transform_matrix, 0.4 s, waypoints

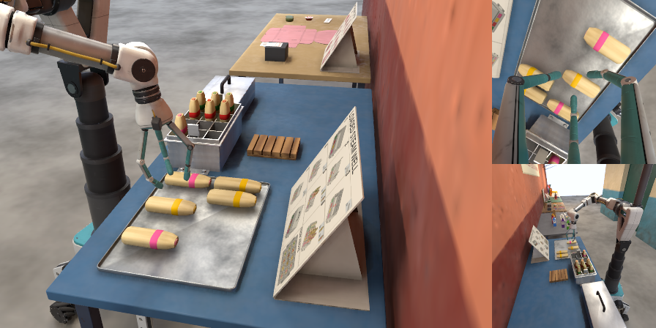R 507 -257 128, 17 4 -98, -95 -24 -17, 60, tips 0 -36 199, 32 18 199, -32 18 199. Base. Camera 1107 -1009 689, -41 77 -49, 89 46 -1
matrix: 0.247 -0.954 0.170 0.507 -0.969 -0.243 0.043 -0.257 0.000 -0.175 -0.985 0.128; gripper: 0.060; thumb: 0.000 -0.036 0.199; index: 0.032 0.018 0.199; middle: -0.032 0.018 0.199
base: 0.000 0.000 0.000

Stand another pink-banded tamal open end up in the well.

matrix: 0.247 -0.954 0.169 0.560 -0.969 -0.243 0.044 -0.356 -0.001 -0.174 -0.985 0.068; index: 0.032 0.019 0.199
